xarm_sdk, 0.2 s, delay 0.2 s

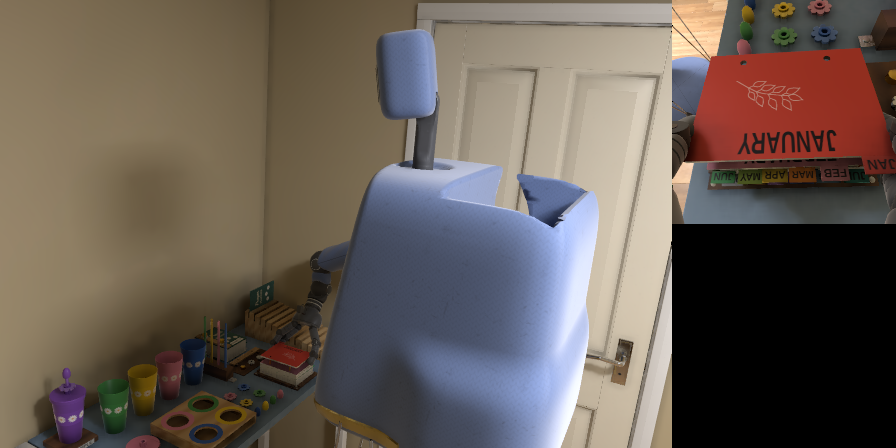R 680 -544 64, -5 70 -71, 99 -4 -11, 143, tips 0 -79 177, 15 80 175, -15 93 176. Base. Camera -346 992 1034, 48 -84 -26, -86 -51 6
arm.set_servo_cartesian([680.0, -543.9, 63.7, -171.0, -44.2, 81.3])
arm.set_gripper_position(801)
arm.move_thumb(0.0, -79.4, 177.1)
arm.move_index(15.2, 79.8, 175.5)
arm.move_middle(-15.2, 93.4, 176.3)
base.move(0.0, 0.0, 0.0)

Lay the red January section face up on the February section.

arm.set_servo_cartesian([680.6, -544.5, 54.1, -171.5, -40.8, 81.8])
arm.set_gripper_position(719)
arm.move_thumb(0.0, -63.4, 180.2)
arm.move_index(15.2, 59.1, 179.0)
arm.move_middle(-15.2, 93.2, 176.4)
